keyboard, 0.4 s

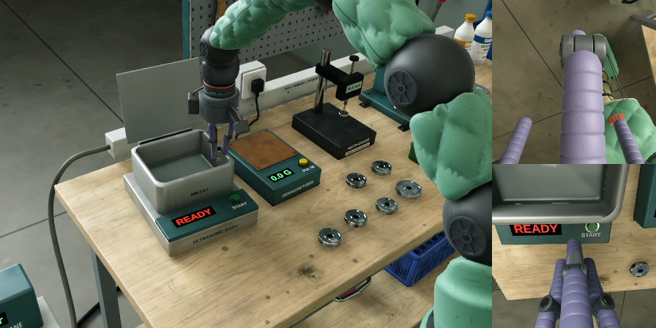R -25 669 938, 0 100 0, 45 0 89, 18. L -28 413 39, 0 100 0, -60 0 80, 102. Camera 874, 3 60 80, 100 -5 0

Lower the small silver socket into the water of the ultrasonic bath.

R> a7 w5 x17
